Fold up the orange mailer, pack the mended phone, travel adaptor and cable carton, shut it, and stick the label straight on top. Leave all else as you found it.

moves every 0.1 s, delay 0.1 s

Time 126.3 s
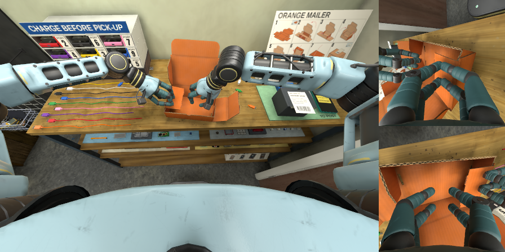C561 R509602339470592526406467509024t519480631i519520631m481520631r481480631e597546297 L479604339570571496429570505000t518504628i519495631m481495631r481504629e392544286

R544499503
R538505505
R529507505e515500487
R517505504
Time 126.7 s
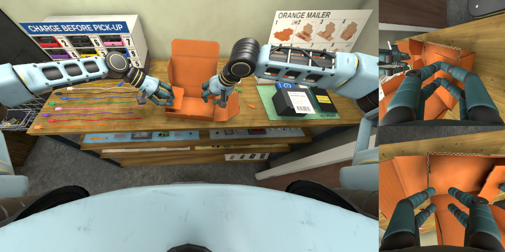C561 R523600340481594527402479505022t519481631i519519631m481520631r481480631e603544293 L479604339570571496429570505000t518504628i519495631m481495631r481504629e392544286

hold
hold
hold
R501513500498501500500
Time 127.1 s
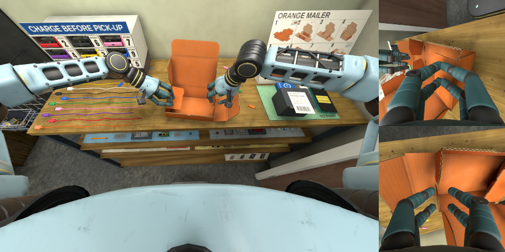C561 R527601341482594527402480505022t519481631i519519631m481520631r481481631e605543291 L479604339570571496429570505000t518504628i519495631m481495631r481504629e392544286

R501525501497501500500t500506500i500495500m500495500r500505500
R501532501497501501500
R501529500t500506500i500495500m500495500r500505500
R502519500t500506500i500495500m500495500r500505500
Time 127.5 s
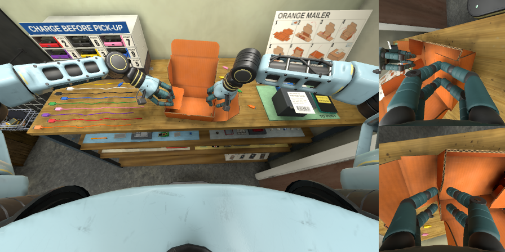C561 R527609341482595525402480506013t519486631i519516631m481516631r481484631e604546291 L479604339570571496429570505000t518504628i519495631m481495631r481504629e392544286

R501510500500500500500t500506500i500495500m500495500r500505500
Rt500506500i500495500m500495500r500505500
R501501500t500506500i500495500m500495500r500505500
Ri500495500m500495500r500505500
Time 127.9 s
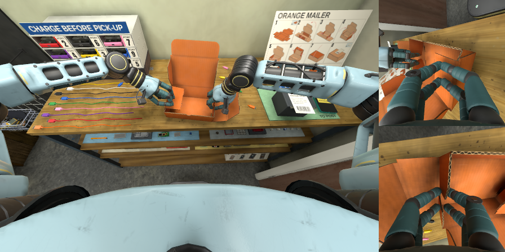C561 R527612341482595524402479506002t519492632i519510631m481510631r481490631e604548292 L479604339570571496429570505000t518504628i519495631m481495631r481504629e392544286

Rt500500499i500500499m500495500r500505500
Rt500506497i500492496m500494497r500506497
Rt500514493i500480490m500482490r500518490
Rt500521488i500470482m500472481r500528481 L503504498
Rt500522487i500468479m500470479r500530479 L502500498
